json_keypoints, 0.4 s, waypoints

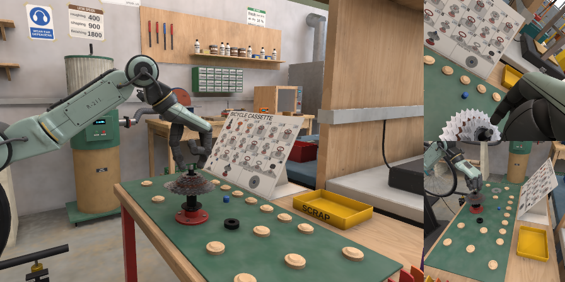R 597 59 157, 0 0 -100, 100 10 0, 16, tips 20 32 149, 20 80 150, 8 53 89, -13 48 80. Base. Camera 456 -625 340, 27 95 -18, 96 -28 0
{"arm": {"points": [597.6, 59.0, 276.6, 579.5, 57.4, 156.7, 615.0, 60.8, 156.6], "thumb": [19.8, 31.6, 148.5], "index": [20.4, 79.9, 149.7], "middle": [8.0, 52.8, 89.1], "ring": [-13.0, 48.5, 79.6]}, "base": [0.0, 0.0, 0.000]}

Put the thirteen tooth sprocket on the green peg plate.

{"arm": {"points": [598.6, 58.8, 270.2, 579.2, 56.9, 150.3, 617.5, 60.7, 150.2], "thumb": [19.0, 30.0, 148.9], "index": [19.6, 82.5, 150.3], "middle": [7.9, 52.4, 88.8], "ring": [-13.0, 48.5, 79.9]}}
